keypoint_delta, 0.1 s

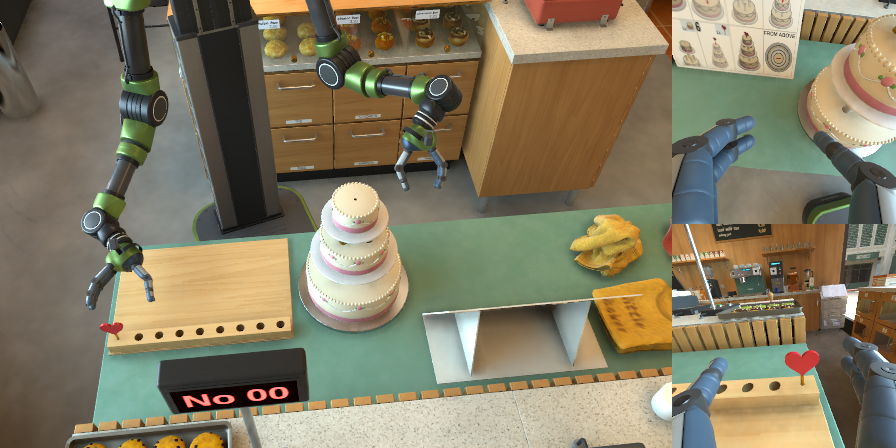R -529 1243 781, 11 9 -99, -99 0 -11, 125, tips 0 -71 145, 12 70 146, -12 70 146. L 213 1152 1069, 7 74 -66, -99 0 -11, 64, tips 0 41 146, 12 -40 147, -12 -40 147. Base. Camera 2169, -1 78 63, 100 1 0

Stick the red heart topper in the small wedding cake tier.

R479522495492495497501496502t500500500i500501500m500501500 L500500500504500500495500499t500500500i500500500m500500500 B500500500
